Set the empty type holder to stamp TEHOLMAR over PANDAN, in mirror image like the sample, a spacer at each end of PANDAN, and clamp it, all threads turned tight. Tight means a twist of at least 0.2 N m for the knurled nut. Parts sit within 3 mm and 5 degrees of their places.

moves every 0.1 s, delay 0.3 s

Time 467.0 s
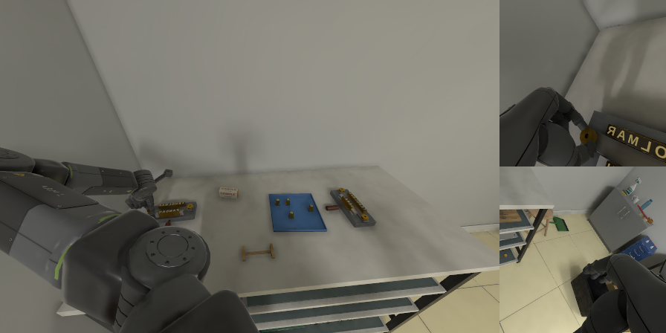C534 R619568193500600500583500556096t515488623i521606624m504606625r487607622l472604602e586572123 L391635376500600500583500444008t516469623i515437625m506455562r490457556l478459551e396538302 E556532

L500498500500519500500
L500498499500519500500
L500498499501519500500
L501498500501519500500
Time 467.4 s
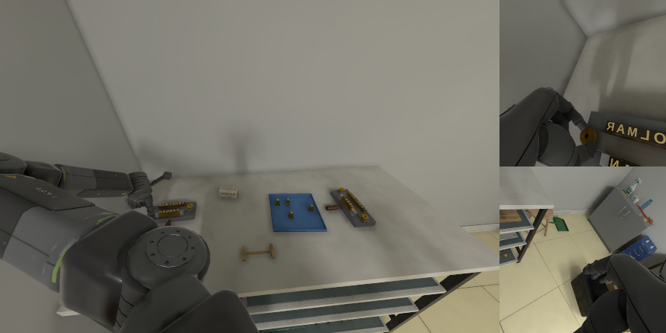C534 R619568193501600500583500556096t515488623i521606624m504606625r487607622l472604602e586572123 L391635376500600500568500427008t516469623i515437625m506455562r490457556l478459551e396536299 E556532

L501498500500519500500
L500498500500519500500
L500498500500519500500
L501498499500519500500
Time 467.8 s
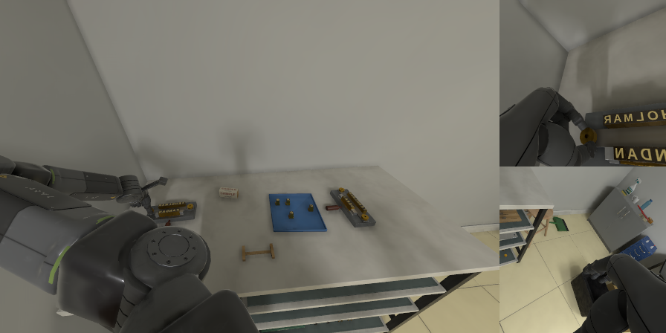C534 R619568193501600500583499556096t515488623i521606624m504606625r487607622l472604602e586572123 L391635376500600500547500412008t516469623i515437625m506455562r490457556l478459551e396534297 E556532

L501498500500519500500
L501499500500497500500
hold
hold
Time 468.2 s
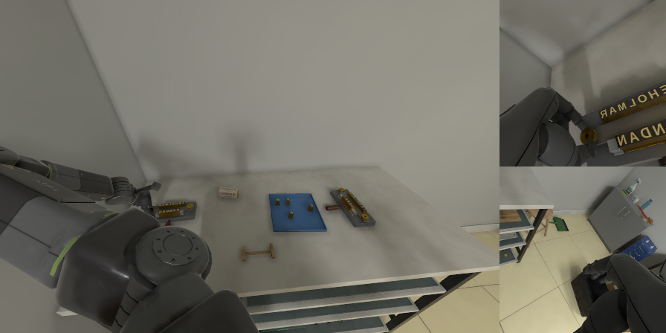C534 R619568193501600500583500556096t515488623i521606624m504606625r487607622l472604602e586572123 L391635376500600500526500404008t518469623i515437625m506455562r490457556l478459551e399529299 E556532

hold
hold
L501498500500503501500
L501498500500506501500
L500498500500511500500
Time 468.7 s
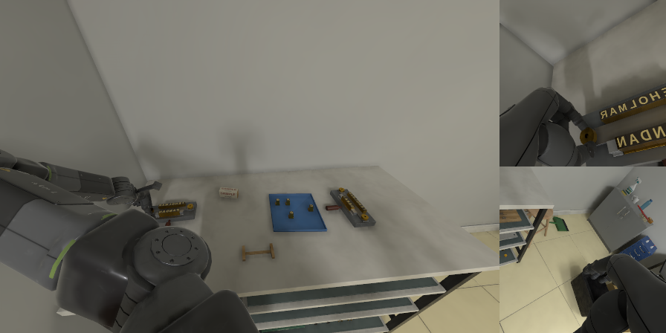C534 R619568193500600500583500556096t515488623i521606624m504606625r487607622l472604602e586572123 L391635376500600500535500406008t516469623i515437625m506455562r490457556l478459551e397532298 E556532

L501498500499515500500
L501498500499517500500
L501499500500499500500t498470488i506531485
hold
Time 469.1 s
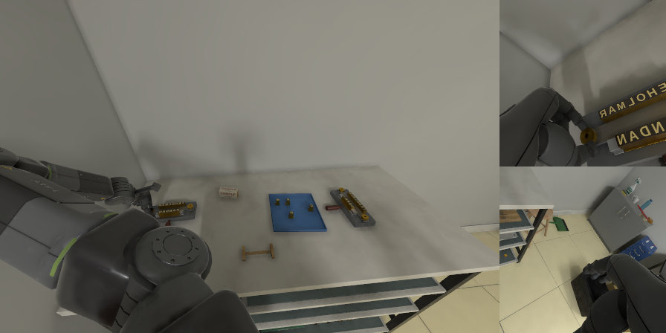C534 R619568193500600500583500556096t515488623i521606624m504606625r487607622l472604602e586572123 L391635376500600500525500403008t518469624i515437625m506455562r490457556l478459551e399529300 E556532

hold
hold
hold
L502499500500503500500
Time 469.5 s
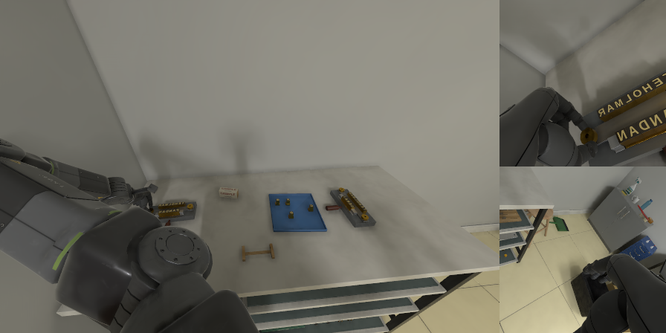C534 R619568193500600500583500556096t515488623i521606624m504606625r487607622l472604602e586572123 L391635376500600500524500403008t517469624i515437625m506455562r490457556l478459551e399529300 E556532

L502499500500506500500
L502499500500508500500
L502499500500508500500
L502499500500509500500
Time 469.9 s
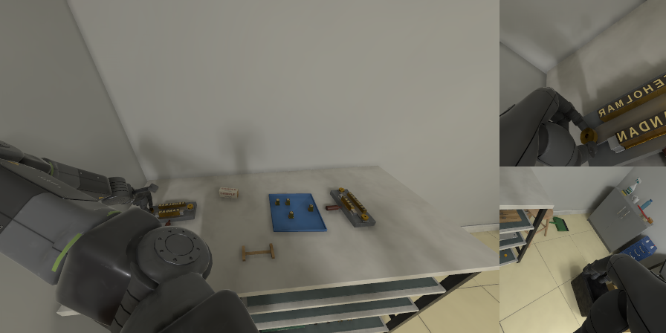C534 R619568193500600500583500556096t515488623i521606624m504606625r487607622l472604602e586572123 L391635376500600500522500402009t517469624i515437625m506455562r490457556l478459551e399529301 E556532

L501499500500509500500
L501499500500509500500
L502499500500509500500
L502499500500510500500
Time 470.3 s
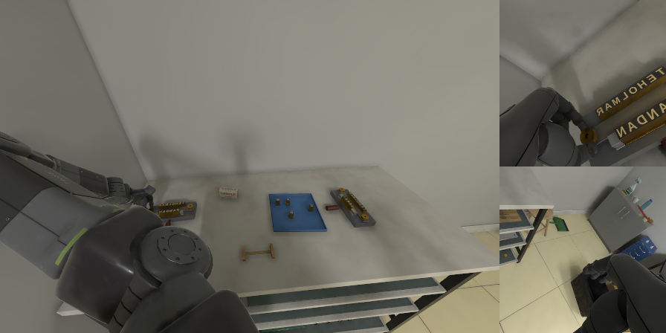C534 R619568193501600500583500556096t515488623i521606624m504606625r487607622l472604602e586572123 L391635376500600500511500401009t517469624i515437625m506455562r490457556l478459551e401527304 E556532

L502499499500509500500t498470487
L502499500500507500500
L502499500500505500500
L502498500500504500500
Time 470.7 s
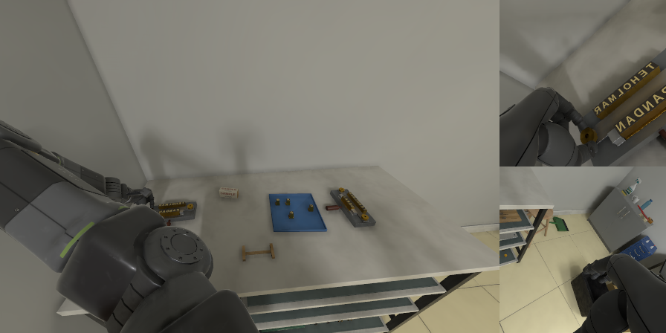C534 R619568193500600500583500556096t515488623i521606624m504606625r487607622l472604602e586572123 L391635376500600500499500400009t518469624i515437625m506455562r490457556l478459551e403526306 E556532

L502499500500504500500
L502499500500504500500
hold
L502498499500502500500t497470487
